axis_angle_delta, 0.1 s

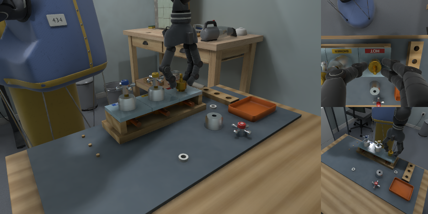R 632 25 935, 0 0 -100, 44 90 0, 36, tips 0 -30 177, 15 29 178, -15 29 178. Camera 941 -592 1165, -48 76 -43, 85 52 -3

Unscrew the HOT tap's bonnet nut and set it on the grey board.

position: 0.0 0.0 -0.3; rotation: 0.00 0.00 -1.00 23.5; thumb: 0.0 0.0 0.0; index: 0.0 0.0 0.0; middle: 0.0 0.0 0.0
